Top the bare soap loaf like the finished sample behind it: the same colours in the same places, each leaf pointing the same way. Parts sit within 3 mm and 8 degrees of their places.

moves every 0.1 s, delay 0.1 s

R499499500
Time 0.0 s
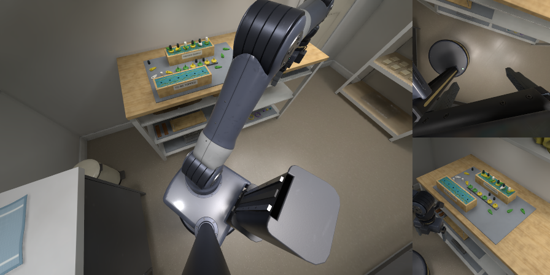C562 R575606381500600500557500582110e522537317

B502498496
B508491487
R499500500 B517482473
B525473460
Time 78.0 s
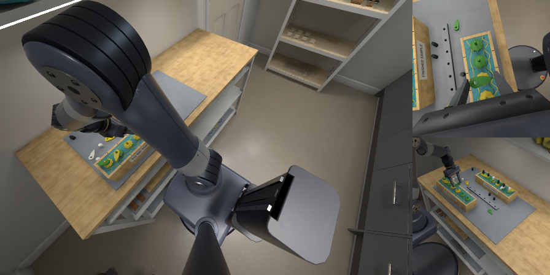C562 R411634326524589538585500448056e462529290

R489512473500504500500
R494509487
R498503496
hold
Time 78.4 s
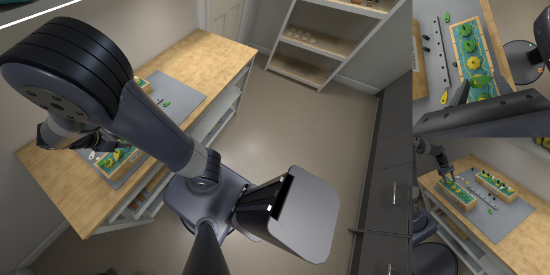C562 R407638316526589538582499443056e456531286

hold
hold
R501500501
R501500502
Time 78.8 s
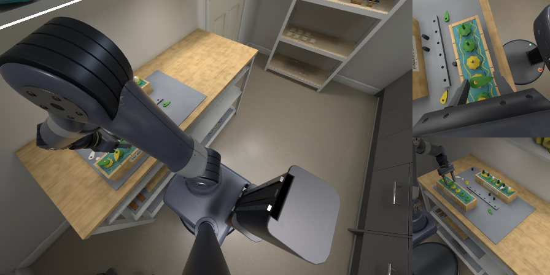C562 R407638316526589537582500443056e456532286

hold
hold
hold
hold
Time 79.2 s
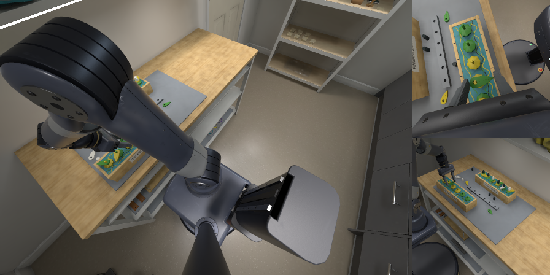C562 R407638316526589537582499443056e456532286

hold
hold
R501504500
R501509500
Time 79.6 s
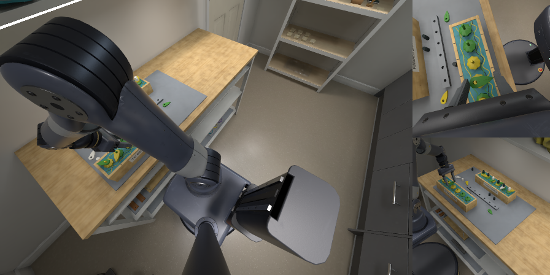C562 R407638316526589537582500443056e456532286

R501511500
R501510501
R501506501
hold
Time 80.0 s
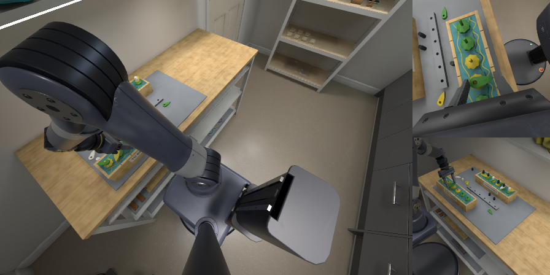C562 R407643316526589537582499443056e453533287

hold
R500504500
R500509500
R501508500
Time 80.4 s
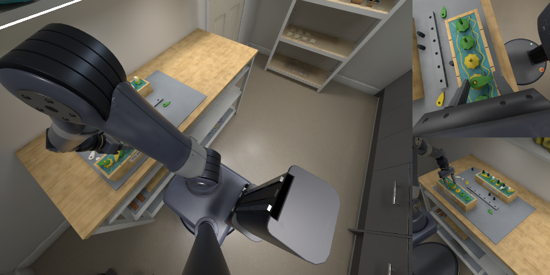C562 R407644316526589537582499443056e453533287

R501505500500500500511
hold
R501500501
hold
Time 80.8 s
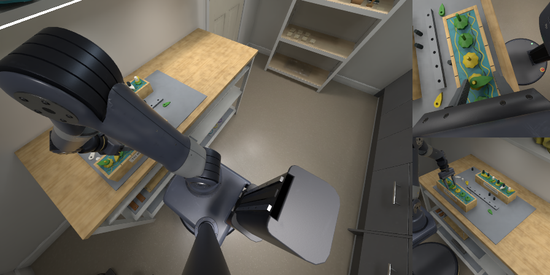C562 R407646316526589537582499443056e451534287

hold
hold
R501498500
R501492500
